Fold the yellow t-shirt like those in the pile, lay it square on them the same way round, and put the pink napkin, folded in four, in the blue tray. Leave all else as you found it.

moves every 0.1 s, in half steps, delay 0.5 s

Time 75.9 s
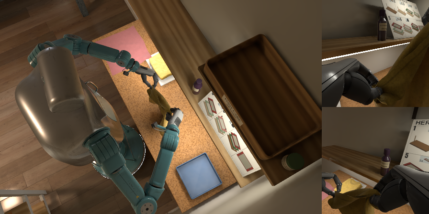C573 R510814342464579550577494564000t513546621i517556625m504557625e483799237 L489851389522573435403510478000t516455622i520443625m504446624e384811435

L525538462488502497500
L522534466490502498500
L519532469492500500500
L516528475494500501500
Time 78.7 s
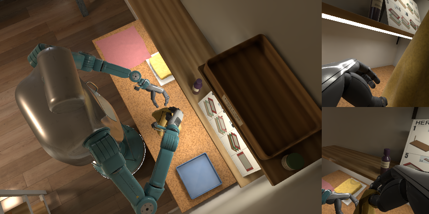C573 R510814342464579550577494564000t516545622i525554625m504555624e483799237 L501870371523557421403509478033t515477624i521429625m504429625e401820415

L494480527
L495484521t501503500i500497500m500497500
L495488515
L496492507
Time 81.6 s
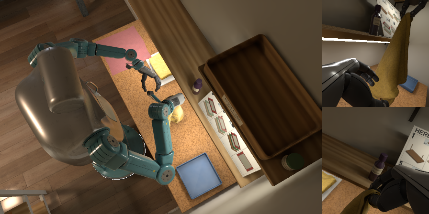C573 R516809357491595530593498536000t516545622i525554625m504555624e502804271 L486858389503558418400508502046t515484624i521422625m504423625e392813431

R499496504485530503500e561360530 L493498505500506500500
R497494505487530503500e538382543
R496494507487528501500e522402548 L498500502
R498494508487526501500e513418544
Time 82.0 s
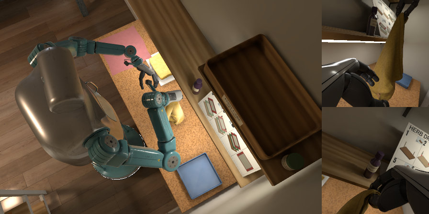C573 R515808359496598521599500516000t516545622i525554625m504555624e508800284 L482856392497558418401509509046t515484624i521422625m504423625e392812433

R499494506489524502500e502434546
R497494505489522502500e499446541
R497496503492520500500e496458536
R499496504494516501500e496472526
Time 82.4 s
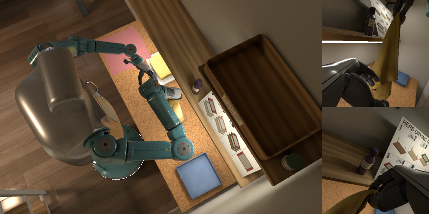C573 R515807360499599511600502495000t516545622i525554625m504555624e521773290 L481856393495558418401509513046t515484624i521422625m504423625e392811433

R499496504494512501500e498476520
Le501500504
hold
hold
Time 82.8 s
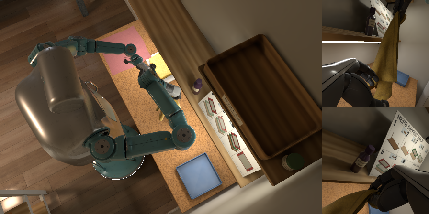C573 R514806361500600503597501477000t516545622i525554625m504555624e522758300 L481856393495558418401509513046t515484624i521422625m504423625e392811433

hold
hold
hold
hold
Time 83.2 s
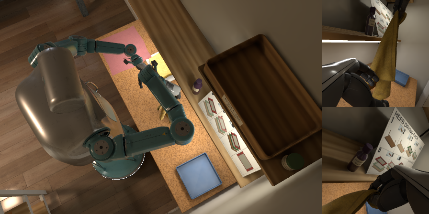C573 R514805362500600500596500470000t516545622i525554625m504555624e521753304 L481856393495558418401509513046t515484624i521422625m504423625e392812434

hold
hold
hold
hold
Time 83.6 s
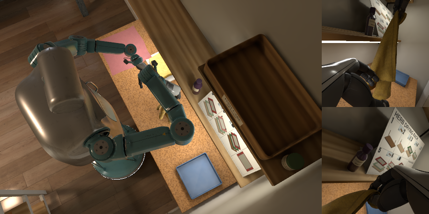C573 R514805361500600500596500471000t516545622i525554625m504555624e521753304 L481856393495558418401509513046t515484624i521422625m504423625e392811434

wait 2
L498500498502494502500t500501500m500499500
L499498494502488502500i500499500
L498496491503480503500
L498496489505476503500t500501500
L499496487505472505500
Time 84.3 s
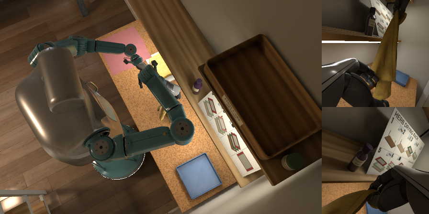C573 R514805361500600500596500471000t516545622i525554625m504555624e521753304 L481856393495558418401509513046t515484624i521422625m504423625e392811434

L499498485507470506500t500501500m500499500
L501496486507468506500
L499494485505470505500i500499500
L500492482503472503500t500501500e472522479
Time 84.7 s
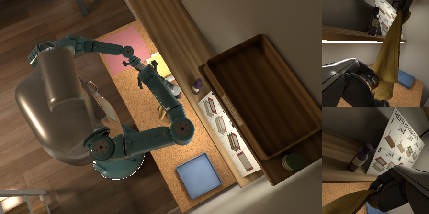C573 R514805361500600500596500471000t516545622i525554625m504555624e521753304 L481856392502559420400506502048t515484624i521422625m504422625e388811435

L500494480505468503500e458554441
L500494482507464506500m500499500e457566417
L502496484507462506500
L503498488507468506500e477544427
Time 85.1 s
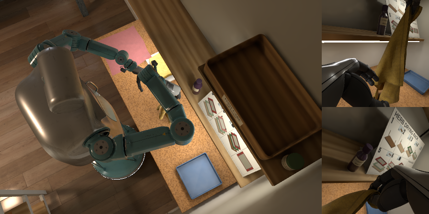C573 R514805361500600500596500471000t516545622i525554625m504555624e521753304 L482855389517564425402503481049t515485624i521421625m504421625e383808439

L503500495503480503500e498508489
L502500500e515476542
Le523462561
Le528458559
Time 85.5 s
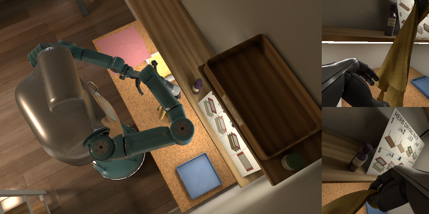C573 R514805361500600500596500471000t516545622i525554625m504555624e521753304 L482853385531567432409501459050t515486624i521421625m504420625e376816430

Le531458554
Le532458548
Le533456544
Le536456541
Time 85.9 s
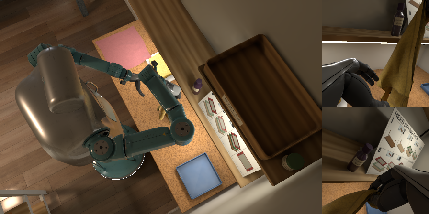C573 R514805361500600500596500471000t516545622i525554625m504555624e521753304 L483853384538569438415501448050t515486624i521421625m504420625e374819425

Le539456537
Le540454531
L501498496502494502500t500501500i500499500e533470518
L503498488503482505500e522502495
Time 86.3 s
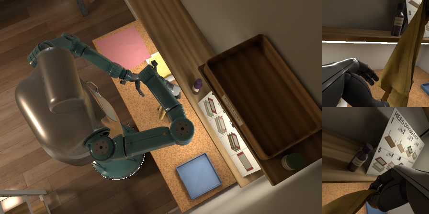C573 R514805361500600500596500471000t516545622i525554625m504555624e521753304 L483853384538569438415501448050t515486624i521421625m504420625e380811436

L502498482505474505500e513526476
L502498480505472505500e513532468
L502498480503472505500e516532465
L504500480503472505500e519534461
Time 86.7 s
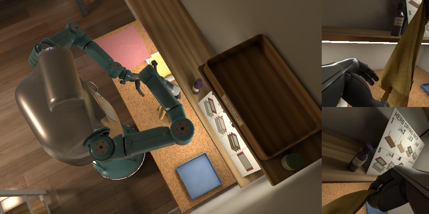C573 R514805362500600500596500471000t516545622i525554625m504555624e521753304 L483853384538569439415501448050t515486624i521421625m504420625e388802444

L505500479503470505500e522534456
L505500479503470505500
L507500479503470505500
L507502477505472505500
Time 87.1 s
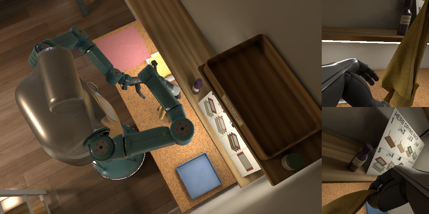C573 R514805361500600500596500471000t516545622i525554625m504555624e521753304 L483853381546572448426499433052t515487624i521420625m504420625e391804441

L507500477505472505500
L507500479503472505500
L505500479503472505500e531518445
L505500477503472505500
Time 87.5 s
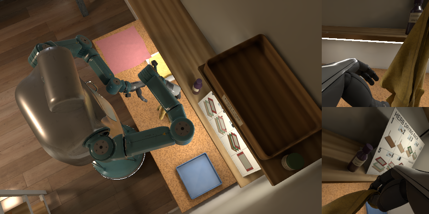C573 R514805361500600500596500471000t516545622i525554625m504555624e521752304 L485853378553575460442498419052t515487624i521420625m504420625e396811432

L507500479501474504500
L506500481501476504500
L506500481503478505500
L506500483503478505500
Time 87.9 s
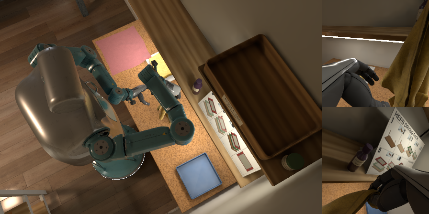C573 R514805361500600500596500471000t516545622i525554625m504555624e521753304 L486853373557578474460499409052t515487624i521420625m504420625e401817420

L505500485501480504500
L505500487502482502500
L505500489502486502500
L504500491502488502500
